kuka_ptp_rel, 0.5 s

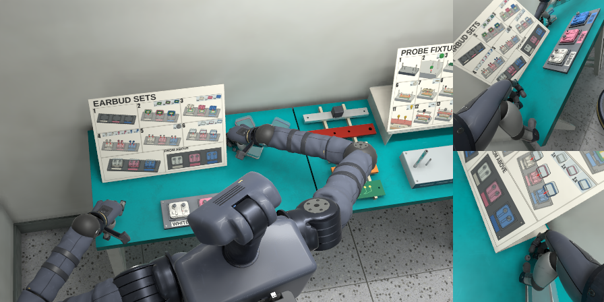R joints 55 54 -85 92 50 -34 29, 557 -254 -5, -1 0 -100, 92 40 -1, 13, tips 18 27 106, 18 66 107, 6 44 74, -10 40 66, -22 39 59. L joints 12 65 -36 128 52 -52 8, 400 215 78, 0 0 -100, -74 67 0, 32, tips 16 -14 108, 16 -79 109, 6 -43 74, -10 -40 66, -21 -39 60. Torso joints 733. Base. Camera -299 273 1659, 44 -26 -86, -39 -92 7

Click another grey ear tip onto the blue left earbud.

R: PTP_REL {A1 0.13, A2 0.11, A3 0.09, A4 0.28, A5 0.06, A6 -0.25, A7 0.04}
R: GRIP(4.9)
R: SET_thumb({thumb_x 0.0, thumb_y 4.2, thumb_z -0.5})
R: SET_index({index_x 0.3, index_y -6.0, index_z 0.6})
L: PTP_REL {A1 -0.01, A2 0.01, A3 0.01, A4 0.06, A5 -0.04, A6 -0.02, A7 0.05}
L: GRIP(31.6)
